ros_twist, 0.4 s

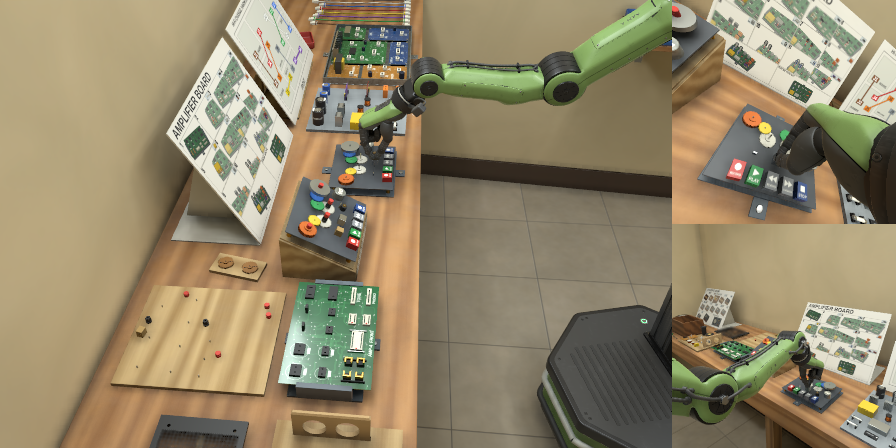R 707 -295 53, 2 5 -100, 92 -40 0, 0, tips 15 41 123, 17 53 124, 7 45 63, -10 42 56. Base. Camera 963 935 894, -10 -76 -64, -99 15 -2

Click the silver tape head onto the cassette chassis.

twist: {linear: {x: 0.002, y: -0.002, z: 0.020}, angular: {x: 0.00, y: 0.00, z: 0.00}}
gripper: {position: 0.000}
thumb: {thumb_x: 0.000, thumb_y: 0.000, thumb_z: 0.000}
index: {index_x: 0.000, index_y: 0.000, index_z: 0.000}
middle: {middle_x: 0.000, middle_y: 0.000, middle_z: 0.000}
ring: {ring_x: 0.000, ring_y: 0.000, ring_z: 0.000}
cmd_vel: {linear: {x: 0.000, y: 0.000}, angular: {z: 0.000}}
